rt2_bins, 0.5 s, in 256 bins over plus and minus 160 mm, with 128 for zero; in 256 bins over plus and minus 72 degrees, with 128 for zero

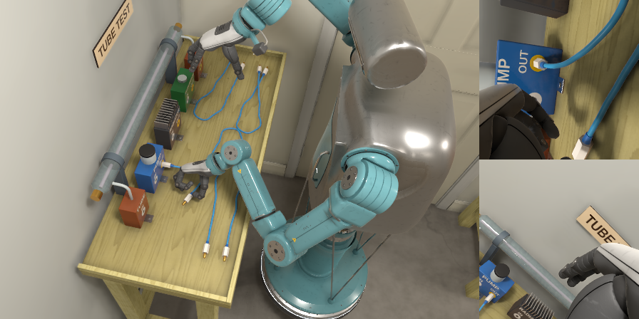R 443 32 417, 0 0 -100, 100 0 0, 96, tips 15 -12 123, 21 106 124, 4 106 125. L 498 164 29, 15 56 -81, -96 27 0, 15, tips 17 -26 106, 17 -68 108, 6 -43 74. Base. Camera 267 761 1108, 8 -57 -81, -98 -21 5

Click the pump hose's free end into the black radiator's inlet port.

0 128 128 128 128 128 128 0 128 128 128 128 128 128 128 128 128 128 128 108 128 127 122 235 128 124 128 129 132 128 128 128 128 128 128 128
